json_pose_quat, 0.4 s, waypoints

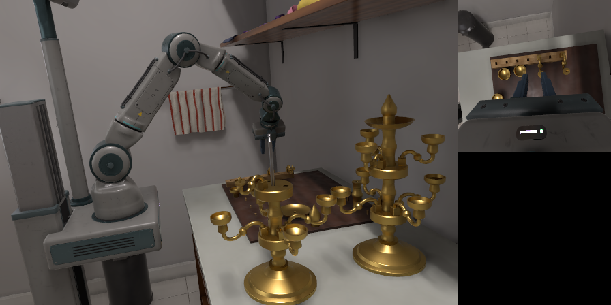R 599 210 154, 3 47 -88, 100 -7 0, 26. Base. Camera 209 -1083 479, 18 96 -23, 97 -21 -10
{"arm": {"position": [0.599, 0.210, 0.154], "rotation": [0.166, -0.709, -0.663, -0.176], "gripper": 0.026}, "base": [0.000, 0.000, 0.000]}

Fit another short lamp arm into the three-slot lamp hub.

{"arm": {"position": [0.618, 0.261, 0.110], "rotation": [0.170, -0.696, -0.674, -0.181]}}
